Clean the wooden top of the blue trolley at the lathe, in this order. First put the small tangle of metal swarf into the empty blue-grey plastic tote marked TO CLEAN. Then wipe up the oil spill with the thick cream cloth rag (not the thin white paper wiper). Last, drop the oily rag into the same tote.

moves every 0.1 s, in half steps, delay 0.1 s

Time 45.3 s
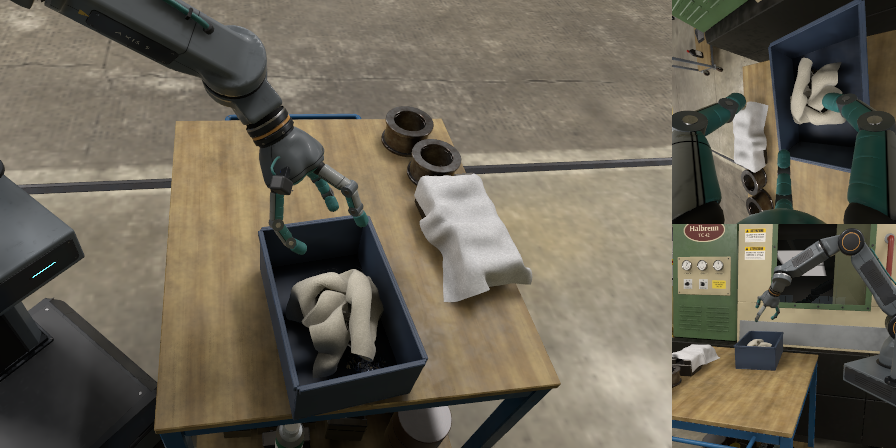C548 R510641377557577470432564536096t500444647i549528647m452528646e404559385

hold
hold
hold
hold
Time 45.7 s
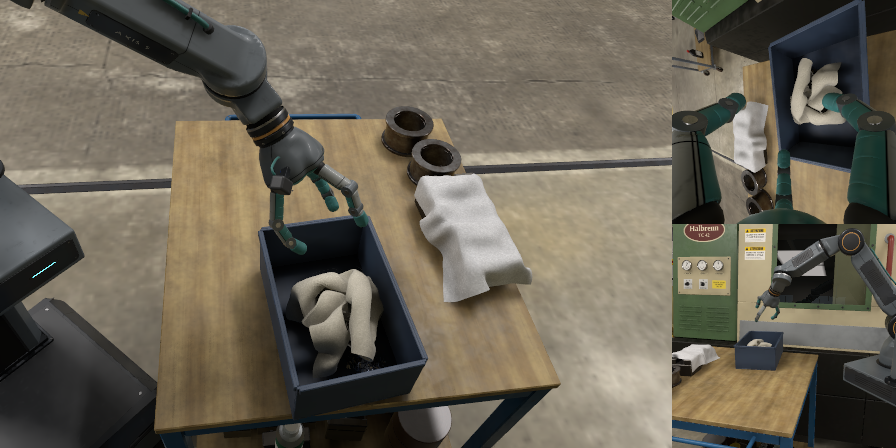C548 R510641377557577470432564536096t500444647i549528647m452528646e404559385

hold
hold
hold
hold
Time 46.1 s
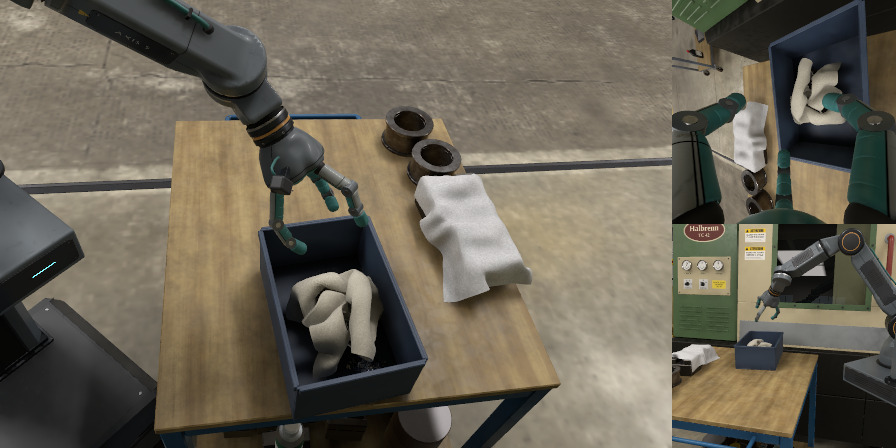C548 R510641377557577470432564536096t500444647i549528647m452528646e404559385

hold
hold
hold
hold
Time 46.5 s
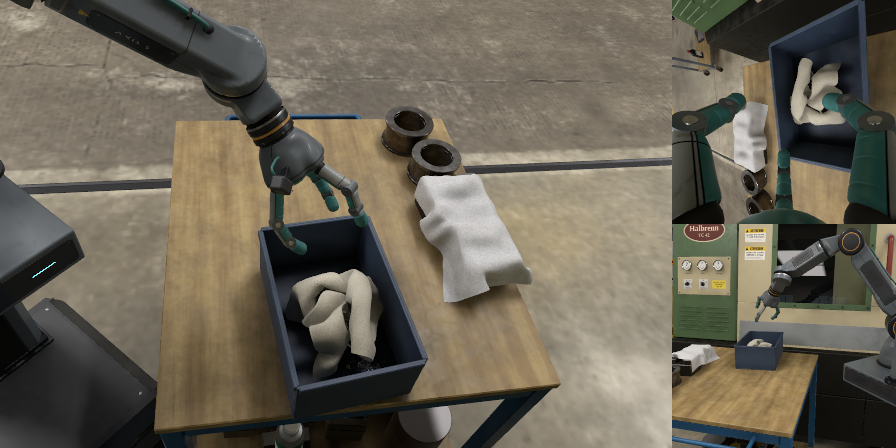C548 R510641377557577470432564536096t500444647i549528647m452528646e404559385

done
